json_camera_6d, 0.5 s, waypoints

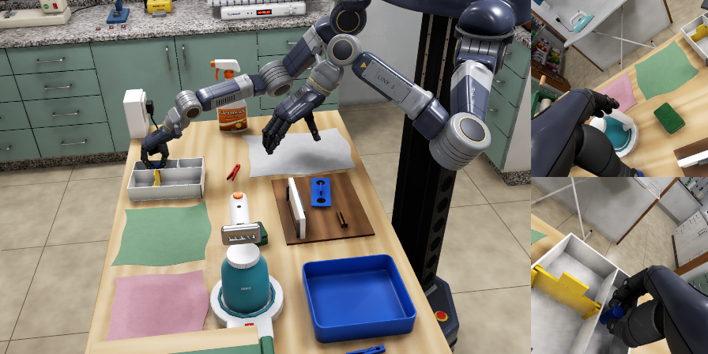R -344 -33 1648, -2 83 56, -100 1 -4, 9, tips 15 34 124, 24 59 125, 6 57 125, -10 43 56, -22 42 51. L 62 -84 1202, 5 82 56, 97 -17 17, 96, tips 15 12 123, 21 -106 124, 4 -106 125, -13 -107 122, -28 -104 102. Base. Camera 936, -4 -82 -57
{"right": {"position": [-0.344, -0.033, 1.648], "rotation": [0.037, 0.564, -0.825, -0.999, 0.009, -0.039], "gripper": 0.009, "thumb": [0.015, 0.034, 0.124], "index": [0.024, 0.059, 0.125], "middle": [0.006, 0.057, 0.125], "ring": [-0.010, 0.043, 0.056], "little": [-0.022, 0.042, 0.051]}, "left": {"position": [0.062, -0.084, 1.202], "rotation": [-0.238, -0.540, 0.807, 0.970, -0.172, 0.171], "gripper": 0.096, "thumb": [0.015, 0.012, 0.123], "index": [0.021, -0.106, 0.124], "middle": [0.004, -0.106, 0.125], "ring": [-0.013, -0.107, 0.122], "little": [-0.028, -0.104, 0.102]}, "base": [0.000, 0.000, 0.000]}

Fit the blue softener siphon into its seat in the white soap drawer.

{"right": {"position": [-0.344, -0.032, 1.648], "rotation": [0.037, 0.563, -0.826, -0.999, 0.010, -0.038], "gripper": 0.023, "thumb": [0.015, 0.026, 0.124], "index": [0.024, 0.068, 0.125], "middle": [0.006, 0.067, 0.125], "ring": [-0.010, 0.042, 0.057], "little": [-0.022, 0.041, 0.053]}, "left": {"position": [0.062, -0.084, 1.202], "rotation": [-0.238, -0.540, 0.808, 0.970, -0.172, 0.171], "gripper": 0.096, "thumb": [0.015, 0.012, 0.123], "index": [0.021, -0.106, 0.124], "middle": [0.004, -0.106, 0.125], "ring": [-0.013, -0.107, 0.122], "little": [-0.028, -0.104, 0.102]}, "base": [0.000, 0.000, 0.000]}
